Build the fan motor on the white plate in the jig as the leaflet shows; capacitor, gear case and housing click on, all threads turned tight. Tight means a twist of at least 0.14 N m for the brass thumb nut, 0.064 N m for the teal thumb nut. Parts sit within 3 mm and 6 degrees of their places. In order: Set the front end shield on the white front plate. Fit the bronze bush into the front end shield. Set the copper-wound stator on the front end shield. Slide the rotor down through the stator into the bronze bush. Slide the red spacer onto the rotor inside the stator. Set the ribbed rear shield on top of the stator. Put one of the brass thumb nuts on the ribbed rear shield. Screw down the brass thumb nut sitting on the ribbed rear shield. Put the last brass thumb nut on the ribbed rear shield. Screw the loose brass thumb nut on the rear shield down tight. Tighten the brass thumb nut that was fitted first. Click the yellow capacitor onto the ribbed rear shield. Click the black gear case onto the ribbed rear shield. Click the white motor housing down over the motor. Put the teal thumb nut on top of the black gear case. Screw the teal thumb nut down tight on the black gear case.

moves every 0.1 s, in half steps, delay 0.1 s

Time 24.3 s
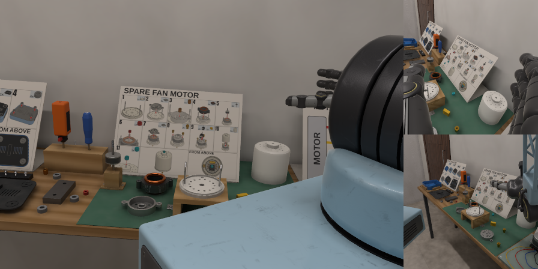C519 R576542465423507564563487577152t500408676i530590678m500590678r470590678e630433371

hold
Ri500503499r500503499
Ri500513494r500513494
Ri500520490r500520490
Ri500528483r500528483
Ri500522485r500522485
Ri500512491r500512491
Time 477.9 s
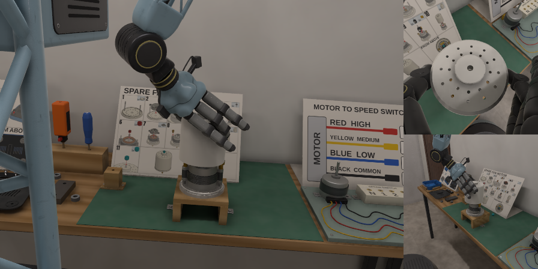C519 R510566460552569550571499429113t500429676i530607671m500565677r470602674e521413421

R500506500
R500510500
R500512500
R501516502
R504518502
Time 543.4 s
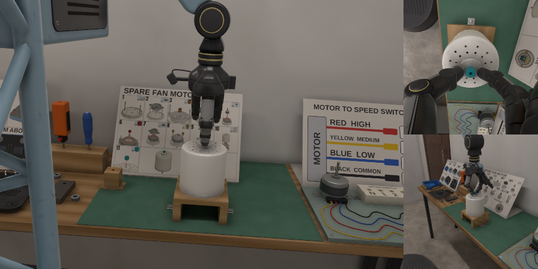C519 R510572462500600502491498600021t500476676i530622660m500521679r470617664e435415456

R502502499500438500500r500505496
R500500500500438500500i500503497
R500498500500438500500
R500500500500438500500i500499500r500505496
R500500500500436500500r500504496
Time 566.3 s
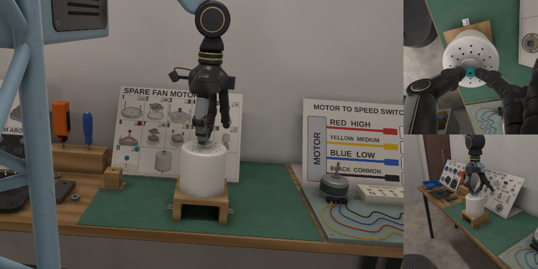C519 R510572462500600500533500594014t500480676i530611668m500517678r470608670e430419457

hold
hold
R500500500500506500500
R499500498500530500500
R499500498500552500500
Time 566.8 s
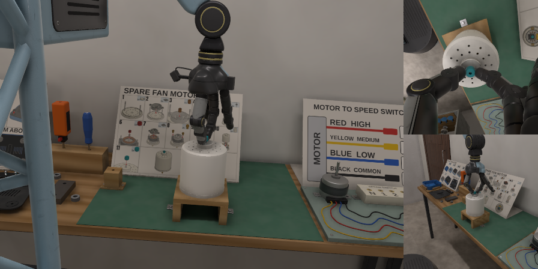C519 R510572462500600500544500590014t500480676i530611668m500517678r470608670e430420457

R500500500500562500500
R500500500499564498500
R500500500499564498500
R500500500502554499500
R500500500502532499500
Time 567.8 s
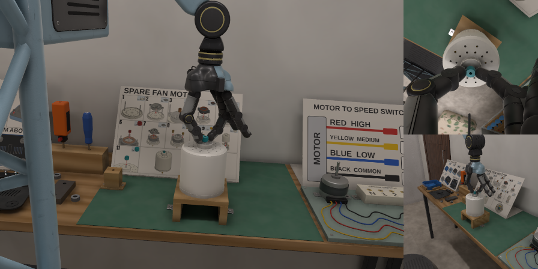C519 R510572462500600500589500545014t500480676i530611668m500517678r470608670e427423458

Rt500499500m500501500r500499500
Rr500497502
Rt500499500m500501500r500496503
Rt500498500m500501500
Rt500497500m500503500r500499501
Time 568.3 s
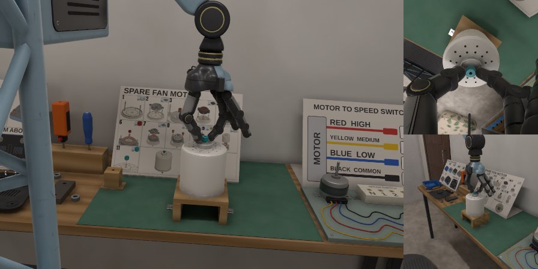C519 R510572462500600500589500545017t500479676i530612667m500519678r470607671e427423458

Rr500502499
Ri500505496r500509493
Ri500509493r500508494
Ri500510492r500514489
Ri500508494
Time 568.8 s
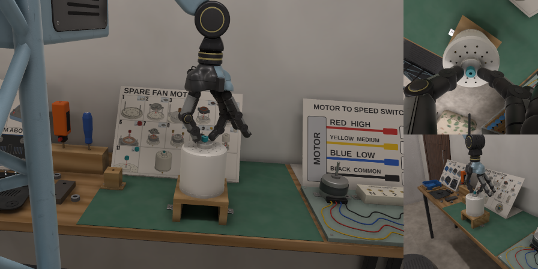C519 R510572462500600500589500545022t500476676i530618663m500522678r470610669e427423458

Ri500505496r500510492
Rr500505496
Ri500501499r500505496
R500500500500492500500r500505496
R500500500500470500500r500505495
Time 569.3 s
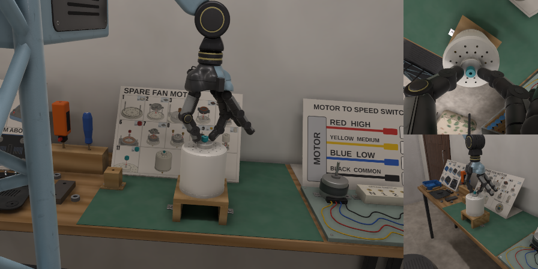C519 R510572462500600500589500545022t500476676i530624658m500522678r470620661e427423458

R500500500500448500500
R500500500500438500500i500502498r500504496
R499498498500436500500r500503497
R500498500500438500500r500503497
R502500499500438503500r500503497
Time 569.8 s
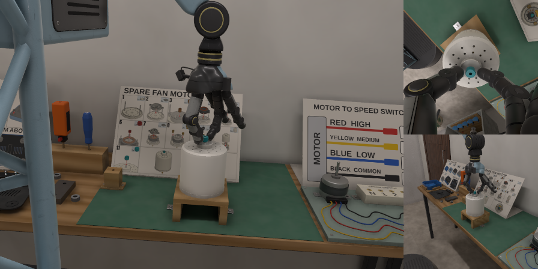C519 R510572462501600500557500582022t500476676i530623659m500522678r470620661e429420457

R502500499500438503500r500503497
R502500499500438500500r500503497
R499500498500438500500r500503497
R497500500500438500500r500503497
R500500500500438500500
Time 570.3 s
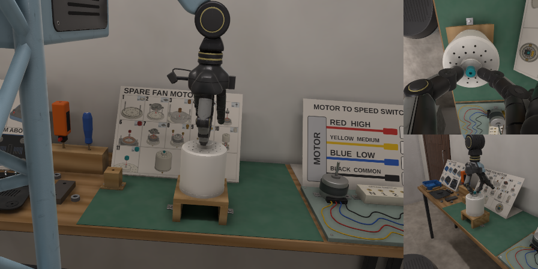C519 R510572462500600500503500600022t500476676i530623659m500522678r470617664e433417456

R500500500500436500500
R500500500500436500500
R500500500498438501500
R500500500498438501500r500506495
R500498500500438500500
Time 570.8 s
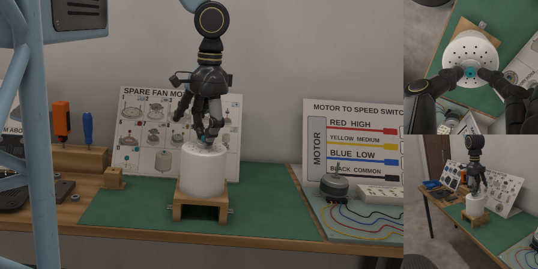C519 R510572462500600500447500585022t500476676i530623659m500522678r470616665e436414455

R500498500500438500500
R500500500501438502500r500505496
R500500500501438502500r500505496
R502500499500438500500r500505496
R500500500500438500500r500504496
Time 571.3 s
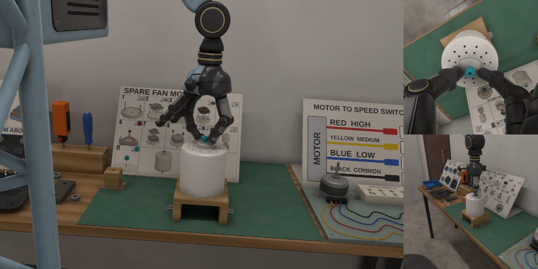C519 R510572462500600500409500542022t500476676i530623659m500522678r470622660e441410454

R498500501500438500500
R500500500500438500500r500503497
R502500499498438501500
R500498500498438501500r500503497
R498500501500438500500r500504496
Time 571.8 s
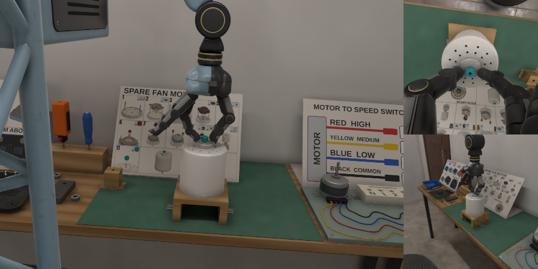C519 R510572462500600500401500485022t500476676i530623659m500522678r470622659e446407452

R500500500501446502500
R502500499501468502500r500503497
R503498500500490500500
R498500501
Rr500503497
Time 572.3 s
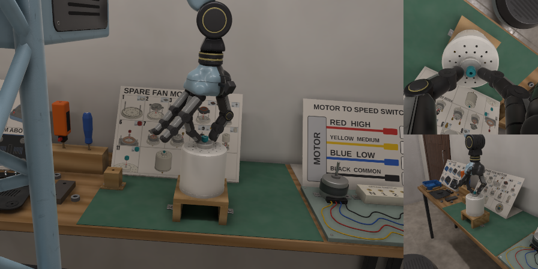C519 R510572462500600500411500455022t500476676i530623659m500522678r470620661e449405451

hold
hold
Rr500503497
hold
Rr500503497
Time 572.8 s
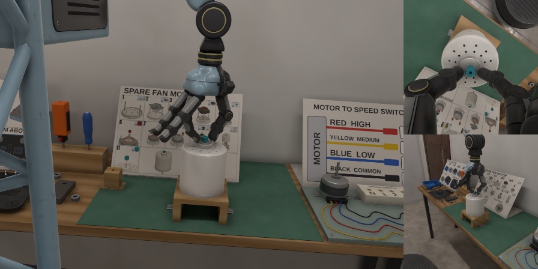C519 R510572462500600500410500456022t500476676i530623659m500522678r470618663e449405451

Rr500506494
Rt500503500i500502498m500497500
Rt500505500m500495500
Rt500505500m500495500
Rt500505500m500495500
Rt500501499m500498499
Rt500504498i500501499m500494497r500504497
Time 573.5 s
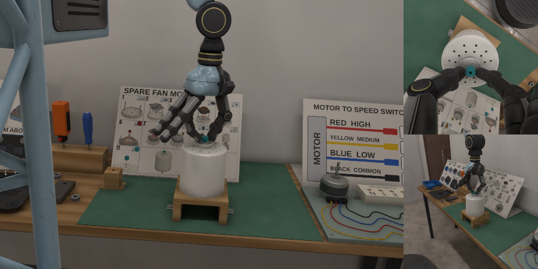C519 R510572462500600500410500456015t500480676i530622660m500518679r470619662e449405451

Ri500497502r500501500
Ri500495504m500494498r500498502
Rt500504499i500496503r500495504
Ri500499501r500495504
hold
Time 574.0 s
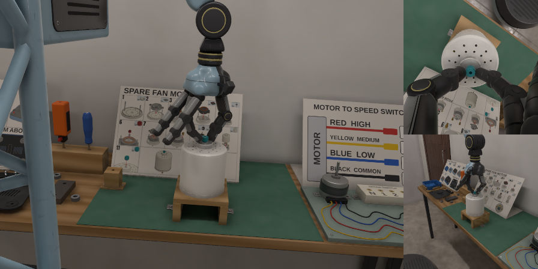C519 R510572462500600500410500456014t500480676i530613667m500517678r470616664e449405451

hold
hold
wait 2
R500498500500508500500
R500498500500536500500
R500500497500562500500i500499501r500499501
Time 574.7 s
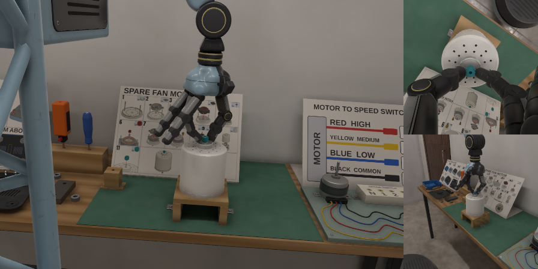C519 R510572462500600500410500457014t500480676i530615666m500517678r470615666e449405451

R500500497499572498500
R500498500499574498500
R500498500502574499500
R500500497502574499500
R500500497500572500500
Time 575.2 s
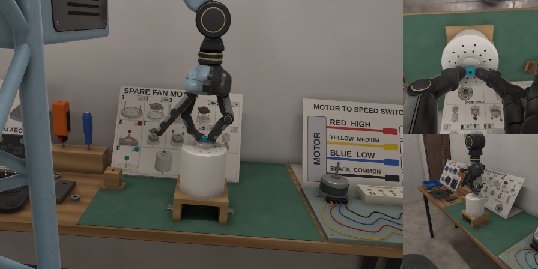C519 R510572462500600501403500526014t500480676i530613666m500517678r470613667e441411454

R500500500499572498500
R500500500499574498500
R500498497500574500500
R499500498500572500500
R502500499500572500500
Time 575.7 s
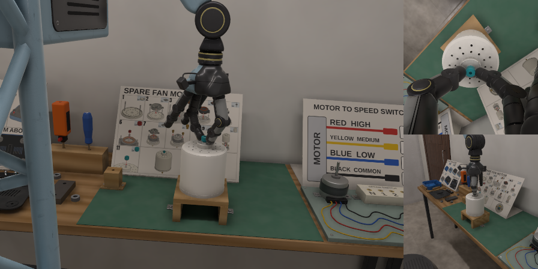C519 R510572462500600500441500581014t500480676i530613666m500517678r470613667e435415456

R500500500500574500500
R500500500500574500500
R499498498499572498500
R499498498499572498500
R499500498502574499500
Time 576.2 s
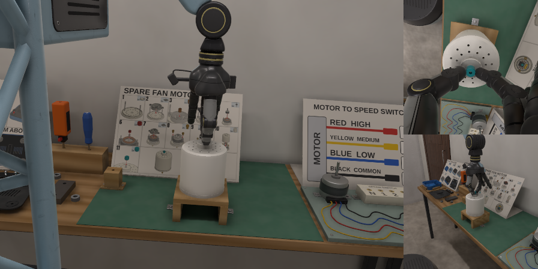C519 R510572462500600499504501600014t500480676i530613666m500517678r470613667e431419457

R500500500502574499500
R500500500500574500500
R500500500500572500500
R500500500500572500500
R500498500500574500500
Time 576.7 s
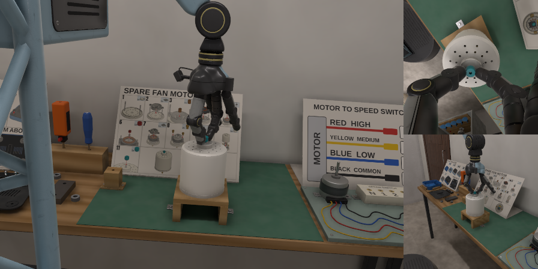C519 R510572462500600500566500575014t500480676i530613666m500517678r470613667e428422458

R500498500500568500500
R500500500499540498500
hold
hold
R500500500500500500500
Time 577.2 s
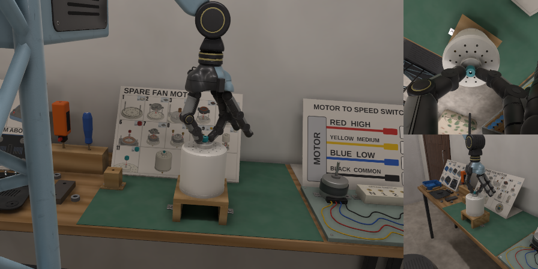C519 R510572462500600499589500545014t500480676i530613666m500517678r470613667e427423458

Rt500502499m500497499
Rt500499500m500501500r500501500
hold
Rt500499500m500501500
Rt500499500m500501500
Rt500498500m500502500r500499501
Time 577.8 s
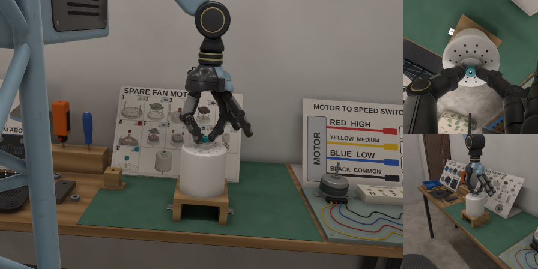C519 R510572462500600499590500544017t500478676i530613666m500519678r470613667e427423458

Rt500497500m500504500
Rr500500501
Rm500502500
hold
Ri500505496r500506495
Ri500508494r500510492
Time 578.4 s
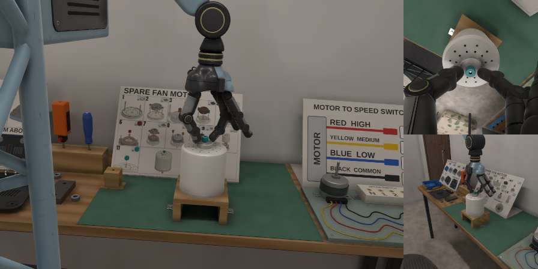C519 R510572462500600499590500544023t500476676i530614666m500522678r470611668e427423458

Ri500508494
Ri500506494r500507494
Ri500504496r500505496
Ri500504497r500505496
R500500500500484500500
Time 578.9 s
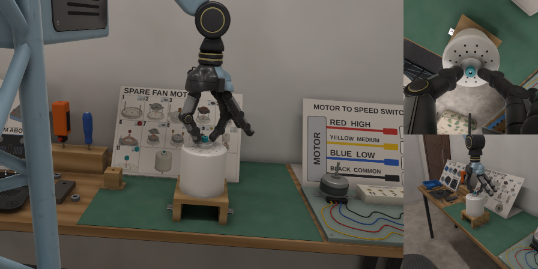C519 R510572462500600499590500544023t500476676i530623658m500522678r470617664e427423458

R500500500500458500500r500505496
R500500500500442500500r500505496
R500500500500438500500
R498500501498438501500
R498500501498438501500
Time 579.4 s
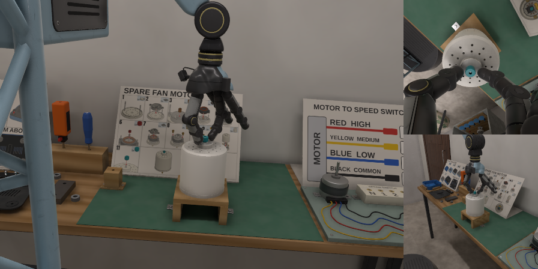C519 R510572462501600499563500578023t500476676i530625657m500522678r470624658e428421457

R500500500501436502500
R500498497501438502500
R500498497500438500500
R499500498500438500500
R498500501500438500500
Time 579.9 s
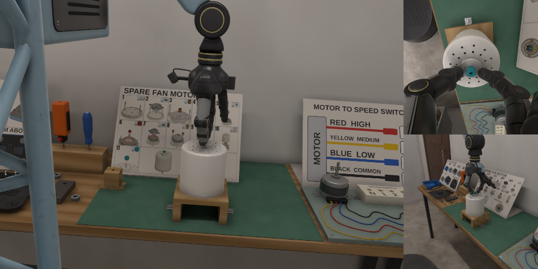C519 R510572462501600500510500600023t500476676i530625657m500522678r470625657e432418456

R500500500498438501500
R502500499498438501500
R502500499500438500500
R500500500500438500500
R498500501500436500500
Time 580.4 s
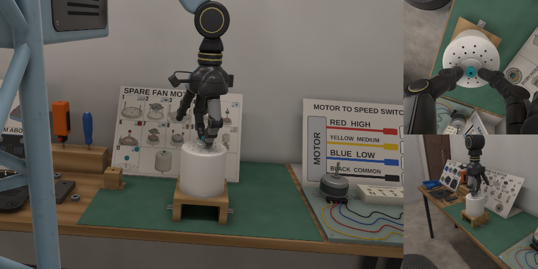C519 R510572462501600500454500589023t500476676i530625657m500522678r470625657e435415455

R500500500500436500500
R500500500501438502500
R500500500500438503500
R500500500498438501500
R500500500500438500500
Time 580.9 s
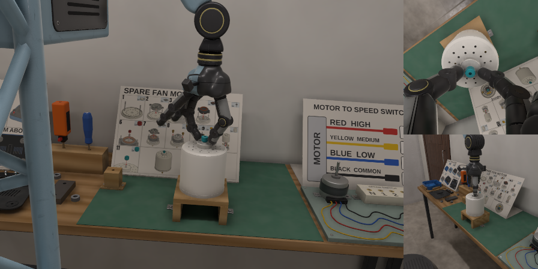C519 R510572462500600500412500548023t500476676i530625657m500522678r470625657e440411454

R500500500500438500500
R502498499500438500500
R500500500500438500500
R500500500501438502500
R500500500501438502500
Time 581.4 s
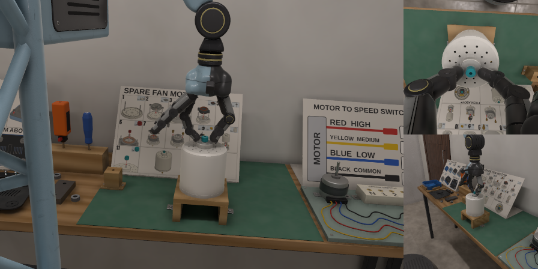C519 R510573462500600501400501492023t500476676i530625657m500522678r470625657e446408452

R500498500500438500500
R500500500500454500500
R498500501500478500500
R500500500
hold
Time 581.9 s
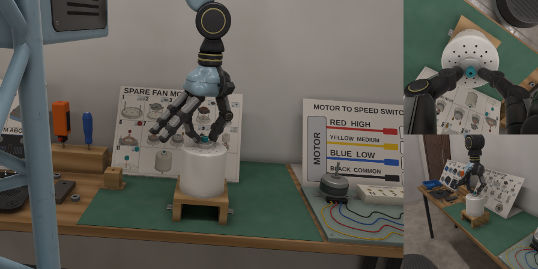C519 R510572462500600501411501455023t500476676i530625657m500522678r470625657e449405451

hold
R502500499
hold
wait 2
Rt500503500m500498500
Rt500506500m500495500
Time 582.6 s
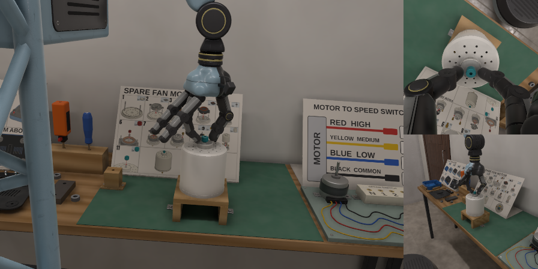C519 R510572462500600501411501455023t500476676i530625657m500522678r470625657e450405451

Rm500495500
Rt500506500m500500499
R500500500t500502499m500497499
Rt500504498i500497503m500493498r500496503
Rt500504498i500493506m500492498r500493506
Ri500493506r500493506
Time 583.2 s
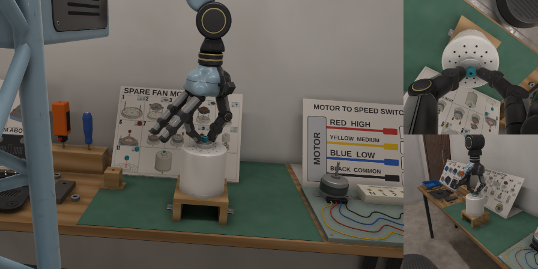C519 R510572462500600501411500455016t500481676i530622660m500520678r470621660e449405451

Ri500494505r500492506
Ri500494504r500492506
Rt500504499m500494498r500493505
Ri500496503r500493505
Ri500494504r500495503
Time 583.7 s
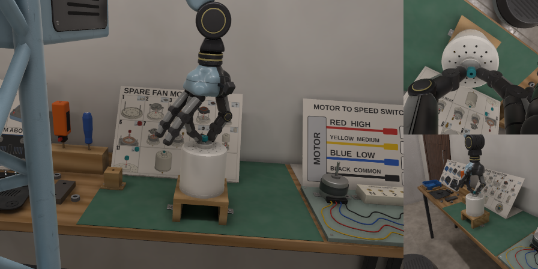C519 R510572462500600501411501455014t500481676i530613666m500519678r470610668e449405451

Ri500494504
Ri500497502r500498501
Ri500497501r500498501
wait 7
Rt500507497i500501500m500489496r500501499
R501500502t500516493m500476489r500502499
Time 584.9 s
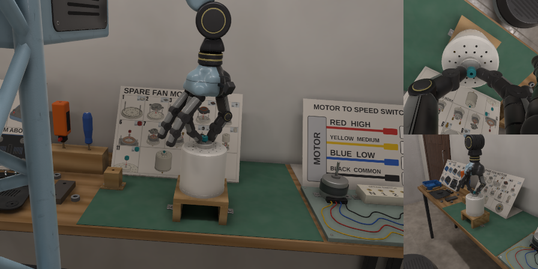C519 R510572462500600501411501455013t500482676i530606670m500518678r470605671e449405451

R502500503t500517493m500474489r500501499
Ri500499501m500474488
Rt500517493m500473488r500499501
Rt500518492i500498501m500472487r500499501
Rt500519492i500498501r500498501
Rt500519491i500498501m500470485r500497501
hold
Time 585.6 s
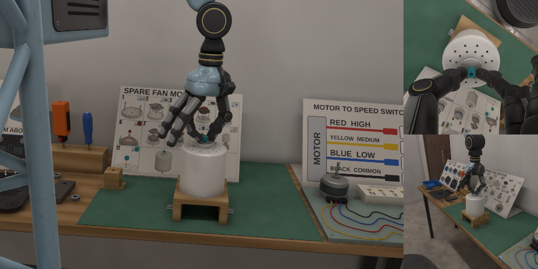C519 R510572462500600501411500455011t500483675i530605671m500517677r470604671e449406451

Rt500520490i500498501m500468484r500498501
hold
Rt500515493m500476489
Rt500504499i500501500m500493498r500501500
Rt500499500m500500501
Rm500501500
Rt500499500
Rm500501499
Rt500497499m500503499
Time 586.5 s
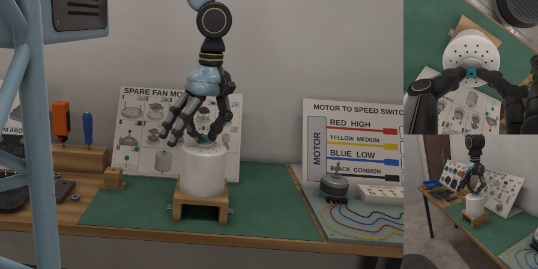C519 R510572462500600501410500455016t500481676i530605672m500520678r470604672e449406451

Rt500496499m500504499
Rm500503500
Rt500496501i500509494r500509494
Rt500497501i500513491m500500501r500515490
Ri500513490m500500501r500515489
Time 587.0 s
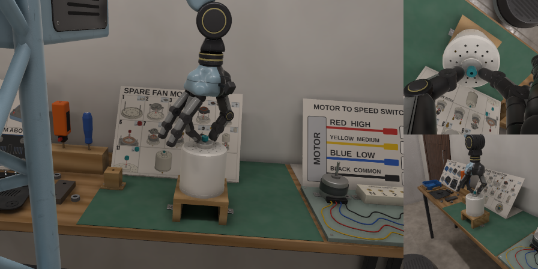C519 R510572462500600501410501455024t500476675i530611667m500523677r470611667e449406451

R500498500i500512491r500512491
R500494500t500499500i500508493r500507494
R500488500i500505496r500505496
R502482499i500501499
R502480499i500503497
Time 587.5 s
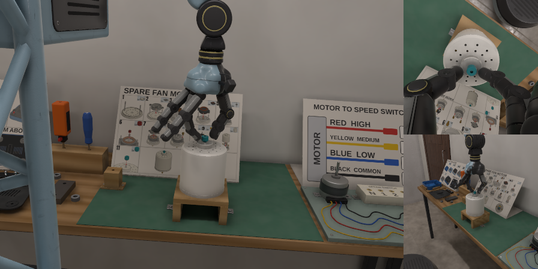C519 R510570462500600501410501455025t500475676i530622660m500523678r470624657e449404450

R500484500i500504497
R498488501
hold
Ri500501499
hold
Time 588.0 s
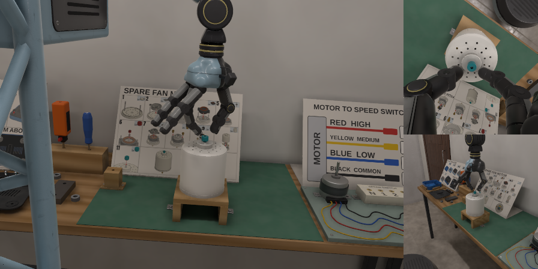C519 R510567462500600501410501455025t500475676i530625657m500523678r470625657e447402449

hold
R498502497t500502500m500498500
R495504494498500501500t500505500m500495500
R498504494m500495500
Rt500504500m500495500
R500500500t500504500m500495500
Rt500504500m500495500
